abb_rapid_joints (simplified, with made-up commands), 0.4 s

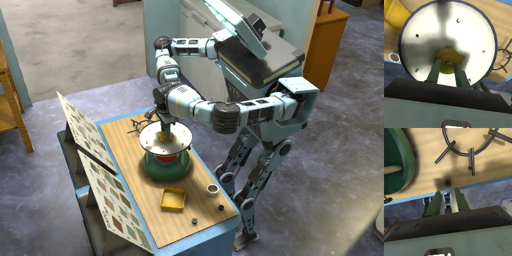R joints 98 48 -97 127 76 -83 81, 359 -183 103, 0 0 -100, 0 -100 0, 33. L joints 119 11 -101 86 -78 82 -106, 482 1 216, 0 0 -100, 1 -100 0, 33. Torso joints 472. Base. Camera 937 1118 1247, -36 -68 -64, -89 45 2
T_ROB_R: MoveAbsJ [98.0,47.8,-96.8,127.3,76.1,-82.8,80.7], v10, fine, tool0;
T_ROB_R: g_MoveTo 32.6;
T_ROB_L: MoveAbsJ [118.9,10.7,-101.0,85.7,-78.0,81.9,-106.4], v10, fine, tool0;
T_ROB_L: g_MoveTo 33.2;
Set_torso [471.8];
Set_base [0.0,0.0,0.0];

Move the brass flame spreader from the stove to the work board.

T_ROB_L: MoveAbsJ [118.1,10.7,-101.5,85.8,-78.8,81.2,-106.2], v30, fine, tool0;
